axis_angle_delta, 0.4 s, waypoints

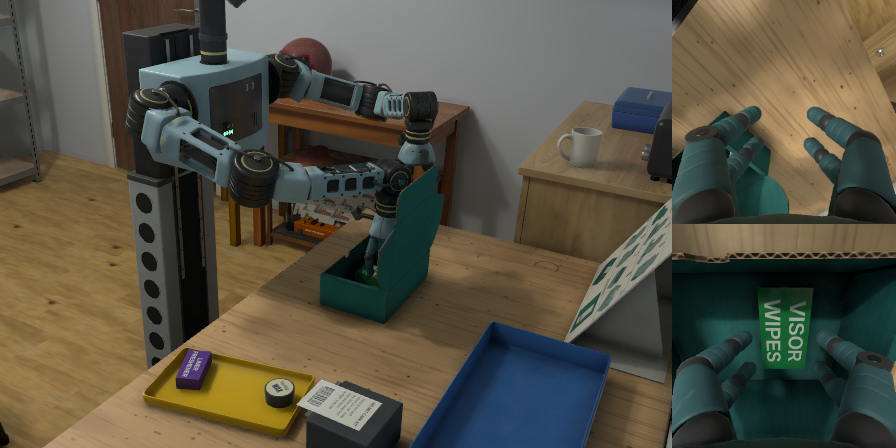R 526 9 46, 0 0 -100, -3 100 0, 62, tips 19 -39 131, 19 39 131, -19 39 131, -19 -39 131. L 493 216 150, 1 0 -100, 62 78 1, 44, tips 19 30 131, 19 -30 132, -19 -30 131, -19 30 131. Base. Camera 1129 -1275 798, -45 79 -42, 86 51 3

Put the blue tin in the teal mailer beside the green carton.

right position: 0.1 -5.5 7.6; rotation: 0.00 -1.00 0.01 1.6; gripper: 6.2; thumb: 0.0 0.0 0.0; index: 0.0 0.0 0.0; middle: 0.0 0.1 0.0; ring: 0.0 0.0 0.0
left position: 0.0 0.0 0.0; gripper: 4.4; thumb: 0.0 0.0 0.0; index: 0.0 0.0 0.0; middle: 0.0 0.0 0.0; ring: 0.0 0.0 0.0
